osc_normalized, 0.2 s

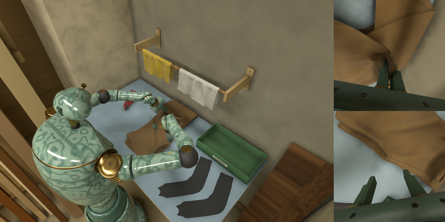R 483 -192 154, 22 20 -96, 63 72 29, 60. L 681 6 108, 52 -34 -78, 81 -8 58, 6. Base. Camera -117 -703 1158, 53 47 -70, 64 -77 -2

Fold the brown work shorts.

[0.091, -0.003, 0.055, 0.080, -0.046, -0.179, -0.14, 0.000, 0.000, 0.000, 0.000, 0.000, 0.000, 0.93, 0.000, 0.000, 0.000]
